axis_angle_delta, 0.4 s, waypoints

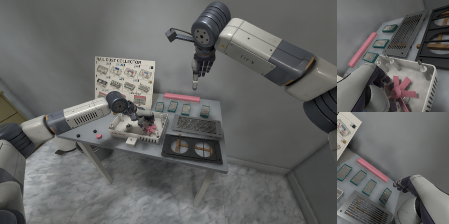R 625 21 301, 0 0 -100, 100 0 0, 96, tips 15 -12 123, 21 106 124, 4 106 125, -13 107 122, -28 104 102. L 560 229 43, -4 -5 -100, -79 61 0, 16, tips 14 -25 124, 15 -66 125, 7 -45 63, -10 -43 56, -22 -42 51. Base. Head 13 40. Camera 132 19 540, 74 17 -65, 23 -97 0

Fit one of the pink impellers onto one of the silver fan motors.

left position: 0.0 0.0 0.0; gripper: 4.1; thumb: 0.1 1.8 0.0; index: 0.0 -2.0 0.0; middle: 0.0 0.1 0.6; ring: 0.0 0.2 0.4; little: 0.0 0.1 0.4
base: -0.1 0.0 0.0
